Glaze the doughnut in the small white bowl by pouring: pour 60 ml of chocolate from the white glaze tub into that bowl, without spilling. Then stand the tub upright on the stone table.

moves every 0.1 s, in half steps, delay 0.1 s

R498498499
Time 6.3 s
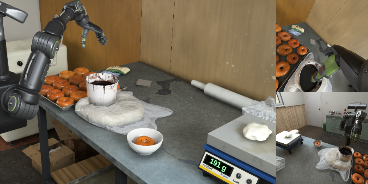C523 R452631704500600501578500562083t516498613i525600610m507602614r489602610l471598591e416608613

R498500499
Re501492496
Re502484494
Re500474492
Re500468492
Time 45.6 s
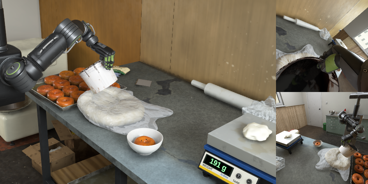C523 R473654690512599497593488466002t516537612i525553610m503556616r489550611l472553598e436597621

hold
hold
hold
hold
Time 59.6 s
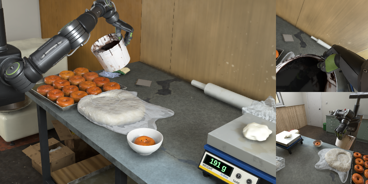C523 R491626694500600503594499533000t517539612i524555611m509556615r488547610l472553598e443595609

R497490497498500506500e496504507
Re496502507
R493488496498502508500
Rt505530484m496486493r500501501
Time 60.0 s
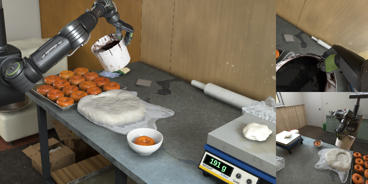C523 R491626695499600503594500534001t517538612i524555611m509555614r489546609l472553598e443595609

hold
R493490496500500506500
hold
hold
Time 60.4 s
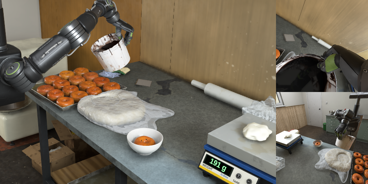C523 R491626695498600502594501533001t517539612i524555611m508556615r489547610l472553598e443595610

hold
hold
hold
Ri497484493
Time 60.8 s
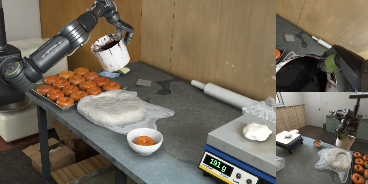C523 R491626695498600503594501534001t517539612i524555611m508555615r489547610l472553598e443595610

hold
hold
Ri496486494m497485492
hold
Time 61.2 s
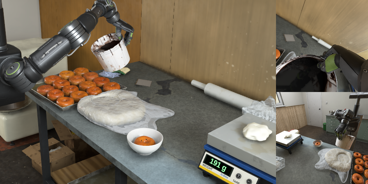C523 R491626695498600503594501534001t517538612i526555611m508556615r489548610l472553598e443595610

R495488497498500506500
hold
Ri496487494m498486493
hold
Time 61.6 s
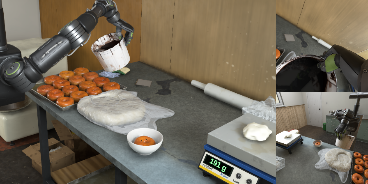C523 R491625695497600503594502534001t517539612i526555611m507556615r489548610l472553598e443595610

hold
Ri497485493m499487493
hold
Rm500489494
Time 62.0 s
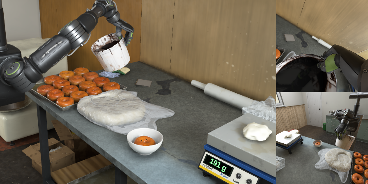C523 R491625695497600503594502534001t517539612i525555611m505556615r489548610l472553598e443595610

Ri497485493m501491496
Rm500489495
Ri497486494m497483492r500498499
Ri497484493m498486493
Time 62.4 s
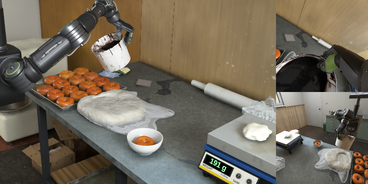C523 R491625695497600503594502534001t517539612i525556611m507557615r489548610l472553598e443595610

Ri497483492m500488494
hold
Ri497485493m497485491r500501500
Ri496487494m496483491
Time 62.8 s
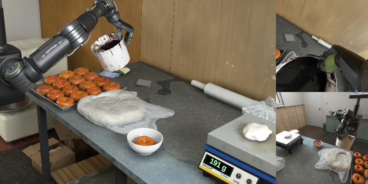C523 R491625695497600502594502534001t517539612i526555611m509556615r489548610l472553598e443595610

hold
Rm498486493
Rt505530484i495491496
Rt506530484i495493497
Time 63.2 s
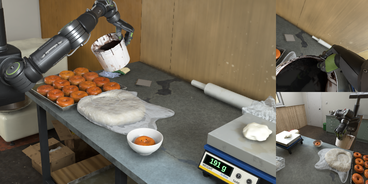C523 R491625695497600503594502534000t517539612i529554611m508556615r489549610l472553598e443595610

Ri495492497m497484492
Ri495488495
R493490496t505529485i495485494
Ri496483493m498485493
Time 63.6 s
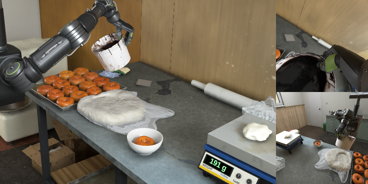C523 R491625695497600503594502534001t519539612i526557611m507556615r489549609l472553598e443595610

Rt504529485i497482492m498487493
Ri496488495r500501500
hold
Rt504530484i496491496m497484491
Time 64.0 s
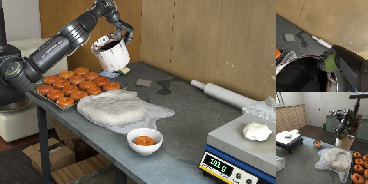C523 R491625694497600502594502534001t519539612i528555611m509556615r489550610l472553598e443595610

hold
hold
Ri496486494m499486493
Ri496484493m499487494
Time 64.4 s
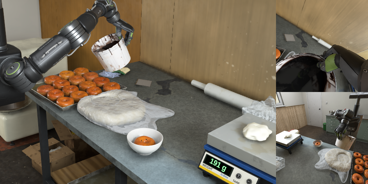C523 R491626695497600502594502534001t519539612i526557611m506556615r489550610l472553598e443595610

Rt504529485i496485494m500489495
Ri495489495
Rm498484492
Ri496489495m499486493
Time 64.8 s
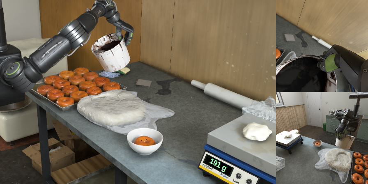C523 R491625695497600502594502534001t518539612i526556611m506557615r489550610l472553598e443595610

Ri497486494m500487494
Ri497484493m499486493
Ri497484493m497483492
Ri498482492m497483491
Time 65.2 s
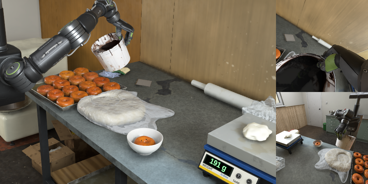C523 R491626695497600502594502534001t519539612i523557611m508557615r489550610l472553598e443595610

Rm498485493
Ri497484493m499487493
Rt503529484i497486494m500488494
hold
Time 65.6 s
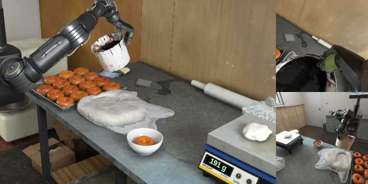C523 R491625695497600502594502534000t519539612i526555611m505556615r489550610l472553598e443595610

Ri497488495m501490495
Rm503495498
Ri496490496m503494497
Rt503529485i495495498m501488495
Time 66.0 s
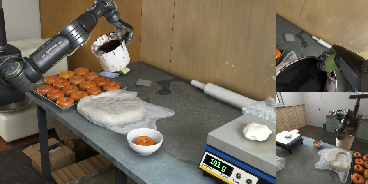C523 R491626695497600503594502534000t518539612i529554611m505557616r489552610l472553598e443595610

Ri495494498m500486493r499497499
R495490497499500504500t503528485i496490496m499484492
Ri496487495m498483491
Ri496486494m499485493
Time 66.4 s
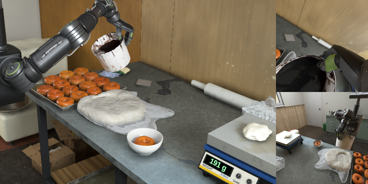C523 R491626695497600503594502534001t518540612i526557611m506557616r488550610l472553598e443595610

Ri496485493m500487494
Ri497484493
Ri496487494
Ri496489496m501489495
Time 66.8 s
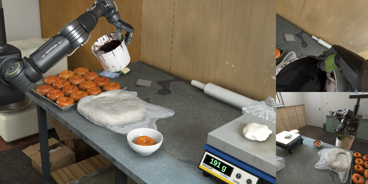C523 R491626695497600502594502534001t518540612i527556611m504557616r488550610l472553598e443595610

Ri496487494m502490495
hold
Rt502528485i495488495m500487494
Ri495489496m499484493
